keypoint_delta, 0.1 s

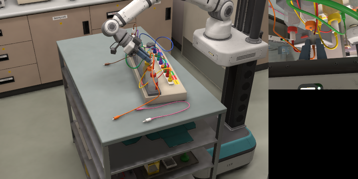R 47 730 1368, 76 64 -12, 16 0 99, 13. Base. Camera 924, -1 55 84, 100 3 0

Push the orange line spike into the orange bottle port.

R501502496501501513497501487 B500500500
